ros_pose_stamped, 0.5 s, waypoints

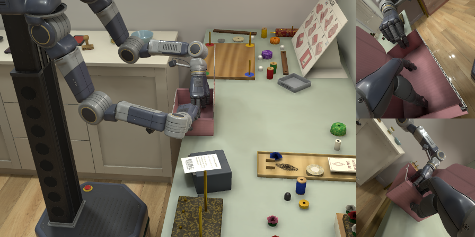R 503 -121 48, 22 48 -85, -13 88 47, 6, tips 15 34 123, 23 56 124, 6 55 125, -10 43 56, -22 41 51. L 506 27 16, 0 -2 -100, -13 99 -2, 90, tips 15 6 125, 24 -97 126, 6 -101 124, -10 -40 63, -22 -40 57. Base. Camera 702 -1519 978, -14 83 -54, 99 14 -4
right_pose: {position: {x: 0.5026, y: -0.1210, z: 0.0481}, orientation: {x: -0.034, y: 0.960, z: 0.247, w: 0.125}}
right_gripper: {position: 0.0060}
right_thumb: {thumb_x: 0.0148, thumb_y: 0.0345, thumb_z: 0.1231}
right_index: {index_x: 0.0235, index_y: 0.0556, index_z: 0.1244}
right_middle: {middle_x: 0.0059, middle_y: 0.0555, middle_z: 0.1251}
right_ring: {ring_x: -0.0099, ring_y: 0.0429, ring_z: 0.0559}
right_little: {little_x: -0.0222, little_y: 0.0415, little_z: 0.0513}
left_pose: {position: {x: 0.5059, y: 0.0267, z: 0.0155}, orientation: {x: -0.063, y: 0.998, z: -0.008, w: 0.000}}
left_gripper: {position: 0.0904}
left_thumb: {thumb_x: 0.0154, thumb_y: 0.0062, thumb_z: 0.1248}
left_index: {index_x: 0.0237, index_y: -0.0971, index_z: 0.1259}
left_middle: {middle_x: 0.0058, middle_y: -0.1012, middle_z: 0.1240}
left_ring: {ring_x: -0.0095, ring_y: -0.0404, ring_z: 0.0627}
left_little: {little_x: -0.0217, little_y: -0.0395, little_z: 0.0569}
base: {forward: 0.0000, left: 0.0000, turn_left: 0.000}

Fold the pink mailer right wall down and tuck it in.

right_pose: {position: {x: 0.5007, y: -0.1215, z: 0.0345}, orientation: {x: -0.010, y: 0.985, z: 0.138, w: 0.107}}
right_gripper: {position: 0.0000}
right_thumb: {thumb_x: 0.0127, thumb_y: 0.0415, thumb_z: 0.1213}
right_index: {index_x: 0.0235, index_y: 0.0544, index_z: 0.1235}
right_middle: {middle_x: 0.0051, middle_y: 0.0465, middle_z: 0.1190}
right_ring: {ring_x: -0.0100, ring_y: 0.0432, ring_z: 0.0564}
right_little: {little_x: -0.0219, little_y: 0.0415, little_z: 0.0513}
left_pose: {position: {x: 0.5023, y: 0.0292, z: 0.0049}, orientation: {x: -0.062, y: 0.998, z: 0.001, w: -0.005}}
left_gripper: {position: 0.0757}
left_thumb: {thumb_x: 0.0153, thumb_y: -0.0020, thumb_z: 0.1259}
left_index: {index_x: 0.0237, index_y: -0.0952, index_z: 0.1259}
left_middle: {middle_x: 0.0058, middle_y: -0.0953, middle_z: 0.1250}
left_ring: {ring_x: -0.0095, ring_y: -0.0405, ring_z: 0.0607}
left_little: {little_x: -0.0215, little_y: -0.0395, little_z: 0.0561}
base: {forward: 0.0000, left: 0.0001, turn_left: 0.000}
